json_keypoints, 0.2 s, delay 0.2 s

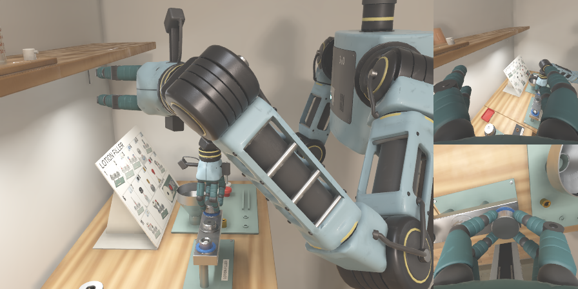R 419 -106 140, 0 0 -100, -21 -98 0, 22, tips 19 -19 130, 19 19 130, -19 18 130, -19 -18 130. L 461 310 533, 48 -87 -10, -88 -48 -9, 112, tips 19 66 131, 19 -66 131, -19 -66 131, -19 66 131. Base. Camera 323 864 619, 8 -95 -30, -100 -7 -3
{"right": {"points": [419.0, -105.4, 260.1, 423.3, -85.4, 140.0, 414.7, -126.0, 140.1], "thumb": [18.9, -19.0, 130.2], "index": [18.6, 18.7, 130.1], "middle": [-18.6, 17.7, 129.9], "ring": [-18.6, -18.2, 129.9]}, "left": {"points": [402.8, 414.5, 544.8, 403.2, 278.9, 526.5, 518.4, 341.5, 538.5], "thumb": [18.6, 66.1, 131.0], "index": [18.6, -66.1, 131.0], "middle": [-18.6, -66.1, 131.0], "ring": [-18.6, 66.2, 131.0]}, "base": [0.0, 0.0, 0.000]}

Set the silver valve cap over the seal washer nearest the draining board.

{"right": {"points": [419.7, -105.2, 259.7, 420.5, -91.8, 139.6, 418.8, -119.7, 139.7], "thumb": [18.9, -18.5, 129.7], "index": [18.6, 17.3, 129.7], "middle": [-18.6, 16.7, 129.4], "ring": [-18.6, -17.3, 129.4]}, "left": {"points": [403.1, 414.3, 544.8, 403.5, 278.7, 526.3, 518.7, 341.3, 538.5]}, "base": [-0.1, 0.0, 0.000]}
